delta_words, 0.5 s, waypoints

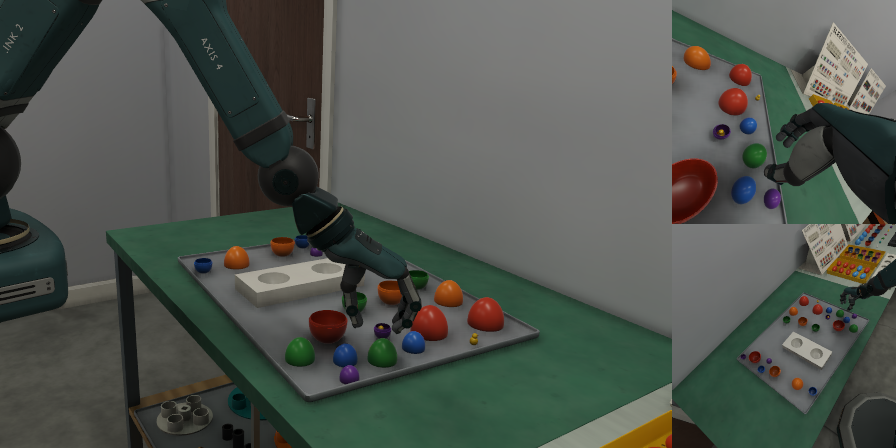R 70 363 777, 5 100 8, 99 -4 -13, 39, tips 15 20 124, 24 74 125, 7 74 125. Base. Camera 440, 1 28 96, 100 -3 0

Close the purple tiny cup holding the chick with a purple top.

R left 37 down 6 near 38 tipnear 4 ccw 2 tipleft 3 open 1t500500500i500500500m500500500
